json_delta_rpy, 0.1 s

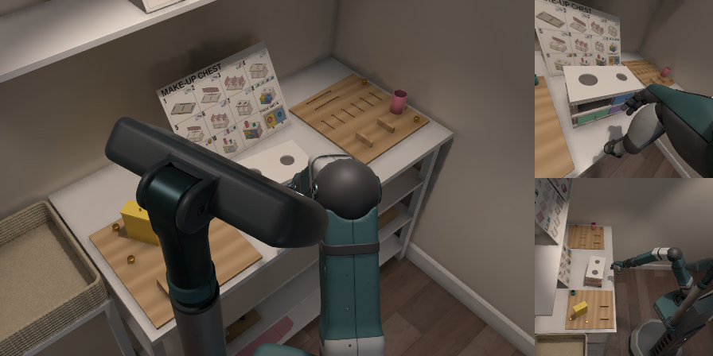R 525 338 956, -9 32 -94, 99 14 -5, 66, tips 15 6 125, 21 88 125, 4 87 126. Base. Camera -277 -28 1980, 61 32 -73, 47 -88 0

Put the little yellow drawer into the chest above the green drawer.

{"arm": {"position": {"x": 4.9, "y": 3.7, "z": 11.9}, "rotation": {"roll": -1.3, "pitch": 4.7, "yaw": -2.6}}}
